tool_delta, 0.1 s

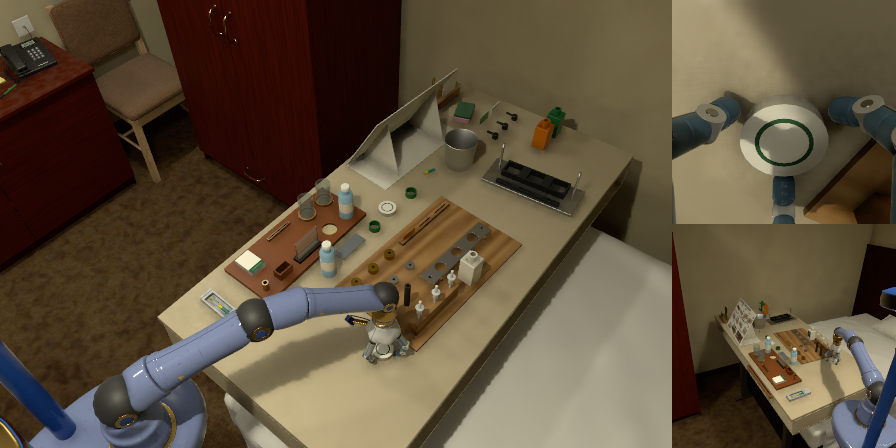R 56 1449 837, -1 100 1, 70 0 71, 70, tips 0 -42 147, 37 21 147, -38 22 146. Base. Camera 2332, -4 74 67, 100 5 0

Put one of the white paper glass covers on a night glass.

R500500500500500500491t500506500i496497500m504498500 B500500500
